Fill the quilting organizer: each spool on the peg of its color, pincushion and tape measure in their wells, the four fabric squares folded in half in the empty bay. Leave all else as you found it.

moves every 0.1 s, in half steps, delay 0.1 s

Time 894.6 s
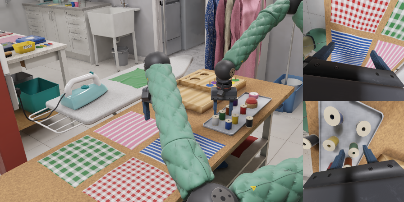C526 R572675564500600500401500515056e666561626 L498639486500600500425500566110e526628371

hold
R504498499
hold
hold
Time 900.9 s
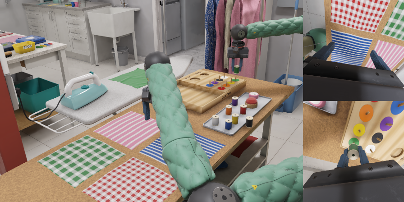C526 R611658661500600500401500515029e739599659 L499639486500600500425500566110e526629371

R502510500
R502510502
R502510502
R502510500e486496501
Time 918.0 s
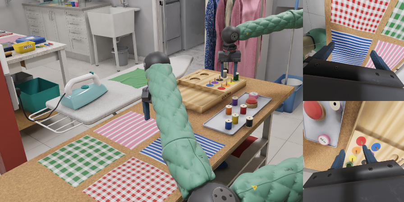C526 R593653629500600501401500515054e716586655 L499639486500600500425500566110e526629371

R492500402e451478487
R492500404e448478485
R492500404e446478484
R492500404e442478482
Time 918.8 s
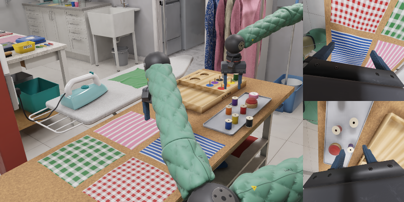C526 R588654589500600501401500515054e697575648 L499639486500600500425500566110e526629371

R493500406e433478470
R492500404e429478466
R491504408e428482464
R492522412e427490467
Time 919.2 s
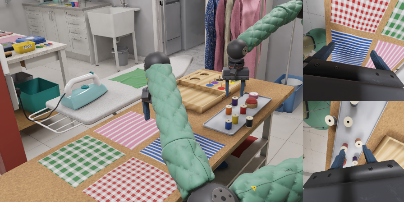C526 R586654569500600501401500515054e685569641 L498639486500600500425500566110e526629371

R494544426e426502471
R497566452e432516484
R500574480e447526498
R503572493e458532504
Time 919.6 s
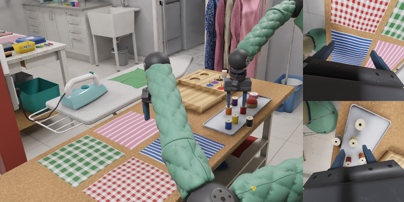C526 R584661555501600501401500515054e673567635 L498639486500600500425500566110e526628372

R504558497e464530505
R502540500e474524505
R502526500e481518506
hold
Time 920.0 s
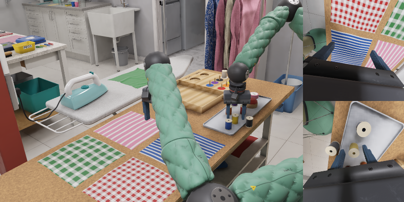C526 R584675553501600500401500515054e667572635 L499639486500600500425500566110e526628371

hold
R504498501
hold
hold
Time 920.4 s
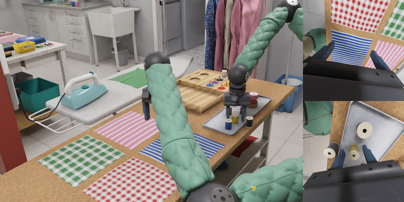C526 R584677553500600500401500515054e666572636 L499639486500600500425500566110e526629371

hold
R502498500500500502494
hold
R502496500500500500500
R502496502500500500494
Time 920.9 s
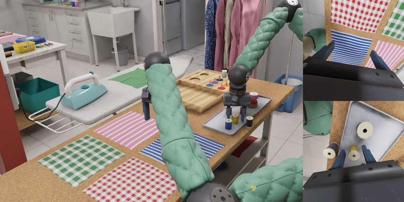C526 R584677553500600501401500515048e666572635 L499639486500600500425500566110e526629371

R502498502500500500494
R502498500500500500494
R502498500500500500494
R502496500500500500494
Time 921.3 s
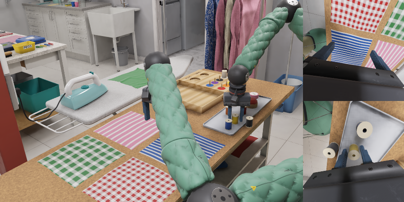C526 R584677553500600501401500515036e666572636 L499639486500600500425500566110e526629371

R504498501500500500494
R504498499500500500494
R504498499500500500494
R502498500
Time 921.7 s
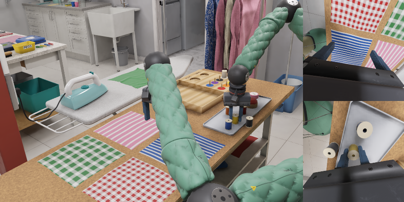C526 R584677553500600501401500515029e666572636 L499639486500600500425500566110e526629371

R502498502500500500494
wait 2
R502498500
R502496500
R502488500
R502478500
R502464500
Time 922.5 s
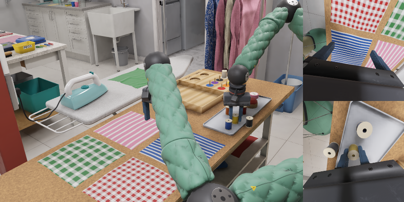C526 R584677553500600501401500515029e666572635 L498639486500600500425500566110e526629371

R504448499e512486498
R504432501e519480494
R503418504e526478495
R505414515e533484502
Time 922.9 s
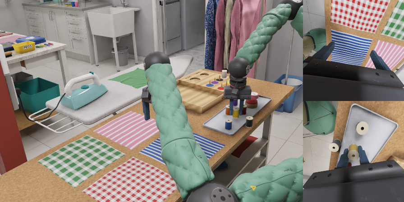C526 R584667553500600501401500515029e670569635 L499639486500600500425500566110e526628371

R508420531e541490511
R513438557e551502523
R518462576e555516533
R521484590500500500500e554526539
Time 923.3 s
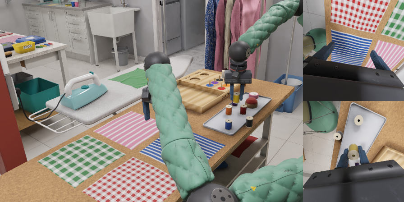C526 R585652560500600500401500515029e681565637 L499639486500600501425500566110e526629372

R519494592e552530537
R519496594e549532536
R519498592e549536534
R521496592e548534530
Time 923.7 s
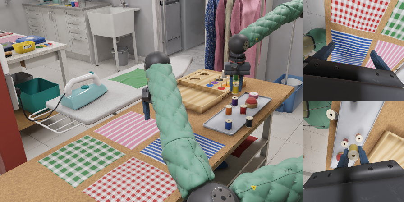C526 R589650578500600500401500515029e694571644 L499639486500600500425500566110e526629371

R521498592e546534528
R521498592e543532525
R519498590e541532523
R519498592e540532521
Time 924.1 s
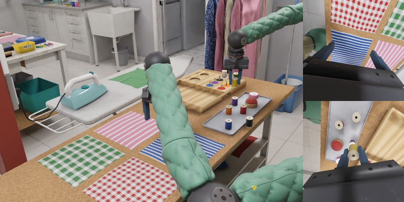C526 R592650597500600500401500515029e706577650 L499639486500600500425500566110e526628371

R519498592e538530519
R519496594e536530518
R521496594e533530516
R521498594e531528515
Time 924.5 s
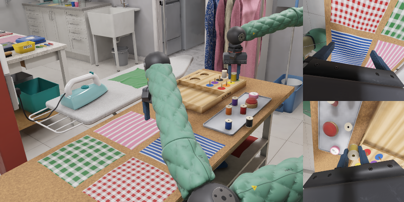C526 R596650616500600500401500515029e716583654 L499639486500600500425500566110e526629371

R521498592e527528513
R519496594e525526512
R519498592e520526510
R520502588e516524509
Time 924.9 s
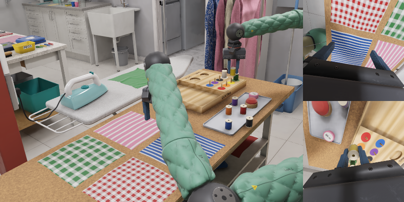C526 R599650635500600500401500515029e724589657 L499639486500600500425500566110e526629371

R518508578e512522508
R512520555e501520508
R507534529e494520509
R504534511e489516508
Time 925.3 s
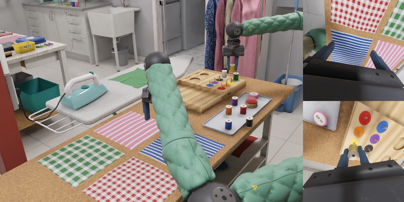C526 R602652651500600500401500515029e729593658 L499639486500600500425500566110e526629371

R503524504e489508504
R502512500e488504502
Re488504502
hold
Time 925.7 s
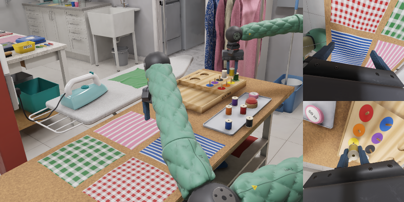C526 R603658652500600500401500515029e729595659 L499639486500600500425500566110e526629371

hold
hold
R502500502
R502504502
R502506502
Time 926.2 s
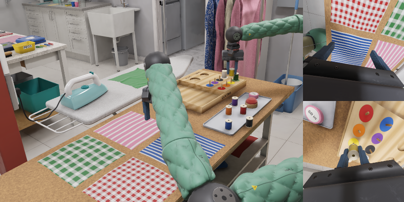C526 R602658652500600501401500515029e729595659 L499639486500600500425500566110e526629371

R504508499
R504508499
R504510499
R502510500
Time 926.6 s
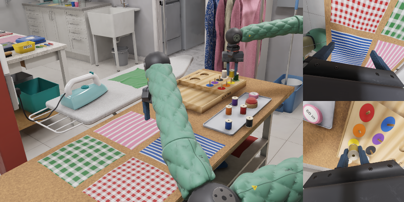C526 R603660652500600501401500515029e729596659 L499639486500600500425500566110e526629371

R502510500
R502508500
R504508501
R504508501
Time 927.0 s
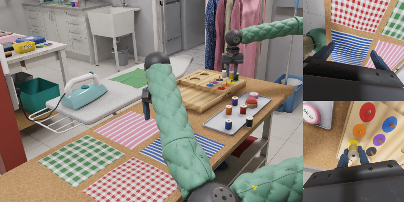C526 R602662652500600500401500515029e729597660 L499639486500600500425500566110e526629371

R502508500
R502508500
R502508500
R502508500
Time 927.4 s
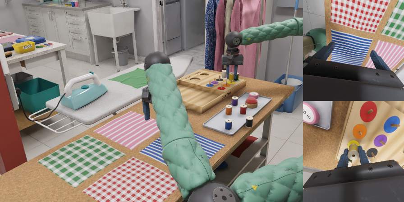C526 R603665652500600500401500515029e729598660 L499639486500600500425500566110e526629371

R502508500
R502510500
R504508499
R504508499e486498501
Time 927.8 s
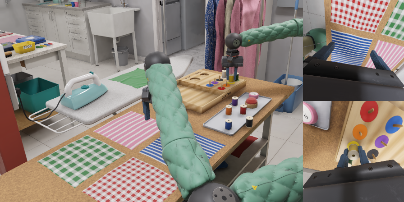C526 R602667652500600501401500515029e729599660 L499639486500600500425500566110e526629371

R502506500
hold
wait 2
R504498501500500500525
hold
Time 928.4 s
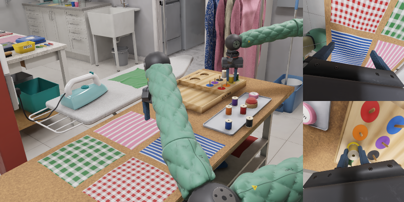C526 R602668652500600501401500515029e728599660 L499639486500600500425500566110e526629371

hold
R502498500
hold
hold
hold
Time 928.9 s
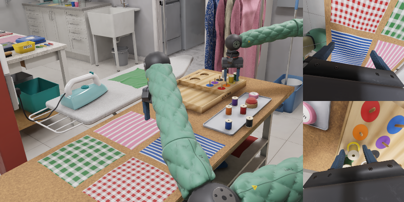C526 R603668652500600501401500515054e728599660 L499639486500600500425500566110e526629371

hold
R502488500
R502478500
R502464500
R504450497
R502436489
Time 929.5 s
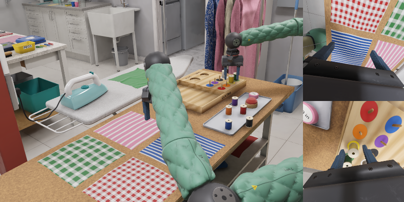C526 R603665652500600500401500515054e729598660 L499639486500600500425500566110e526629371

R502432475e488472490
R498452447e482470489
R498474423e478476492
R499494407e473482495
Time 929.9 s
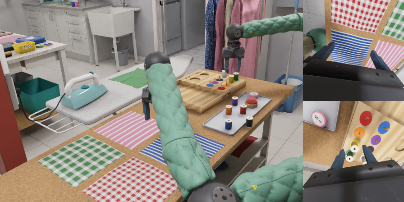C526 R602653647500600501401500515054e729593658 L499639486500600500425500566110e526629371

R499498407e468480494
R499500409e466480494
R497500407e464480492
R499500407e460480491
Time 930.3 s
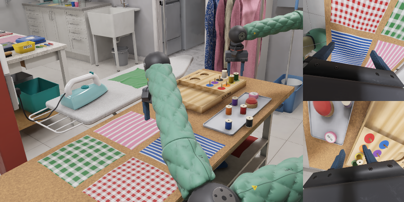C526 R601653628500600501401500515054e725588656 L499639486500600500425500566110e526629371

R499500407e458480492
R497500409e455476490
R499502409e451476489
R499500407e448476485
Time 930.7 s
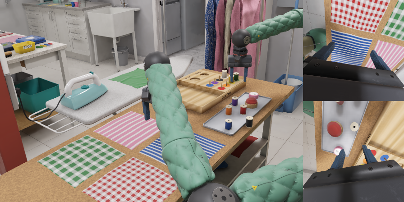C526 R601653609500600501401500515054e718583654 L499639486500600500425500566110e526629371

R499500407e446476484
R497500409e442476482
R497500407e441472480
R499500409e439472477
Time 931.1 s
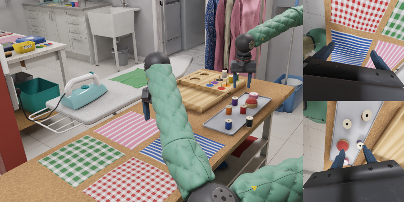C526 R600654592500600501401500515054e708577650 L499639486500600500425500566110e526629371

R499500407e436472475
R499500407e434472472
R497500409e433474470
R499502409e431476468
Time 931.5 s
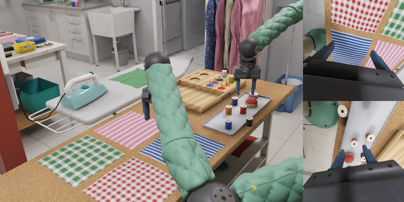C526 R599654571500600501401500515054e697570644 L499639486500600500425500566110e526629371

R499506409e428476464
R500524421e427486469
R499546431e426496473
R501566459e432514486
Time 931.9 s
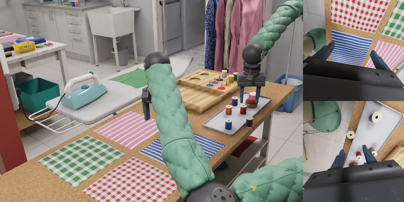C526 R598657553500600501401500515054e684564637 L499639486500600500425500566110e526629371

R503574481e445524498
R503568495e456528504
R504556499e464526505
R502538500e470522503
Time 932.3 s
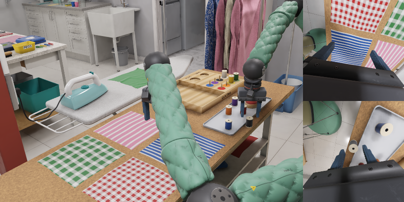C526 R598671547501600501401500515054e674567635 L498639486500600500425500566110e526628372

R502524500e478516504
R502510500
hold
hold
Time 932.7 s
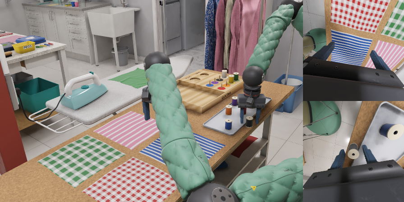C526 R598677547500600501401500515054e670569635 L499639486500600500425500566110e526628371

R502498502500500502494
hold
hold
R504496499500500500494
hold
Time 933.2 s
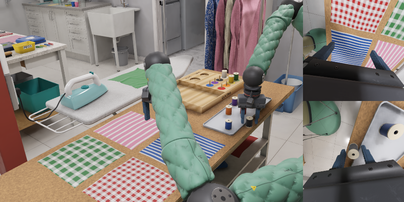C526 R598677547500600501401500515048e670569635 L499639486500600500425500566110e526628371

R502498500500500500494
R502498500
R502498500500500500494
hold
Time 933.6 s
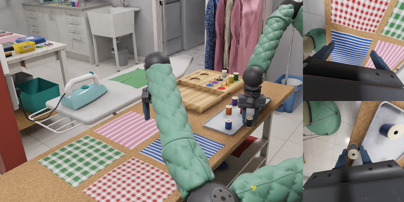C526 R598677547500600501401500515037e670569635 L499639486500600500425500566110e526628371

R502498502498500500494
hold
R502498502500500500500
hold
